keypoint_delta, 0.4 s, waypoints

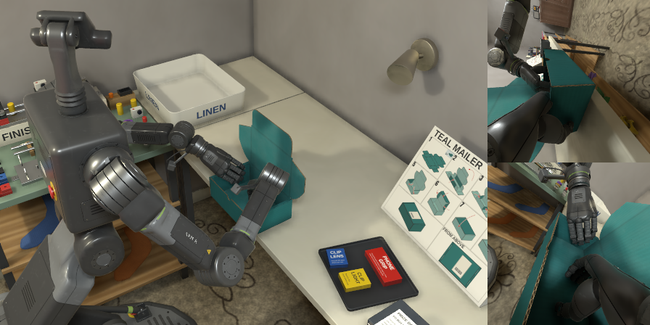R 16 1126 1261, 0 100 1, -29 -1 96, 50, tips 16 12 125, 21 76 126, 4 77 126, -12 77 121, -27 79 109. L -56 1111 1404, 60 72 36, -52 1 85, 5, tips 14 -48 121, 21 -68 124, 4 -68 124, -13 -68 121, -27 -69 109. Base. Camera 1894, -1 60 80, 100 2 0

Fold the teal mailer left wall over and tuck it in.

R519501535498499504503500496t499505500i500501500m500500499r500500500l500501500 L521502536505497495499498503t502490496i500504499m500503500r500503499l500500500 B500500500
